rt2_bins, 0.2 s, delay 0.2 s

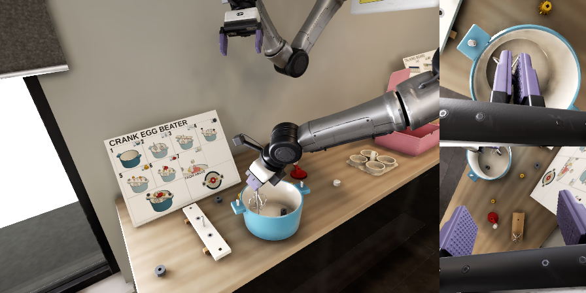R 525 -48 494, 28 41 -87, 83 -56 0, 94. L 572 143 157, 30 -46 -84, -84 -54 0, 7. Base. Camera 765 680 555, -17 -88 -44, -96 24 -11

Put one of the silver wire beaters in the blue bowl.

0 128 128 128 128 128 128 0 128 128 118 128 128 128 255 128 128 128
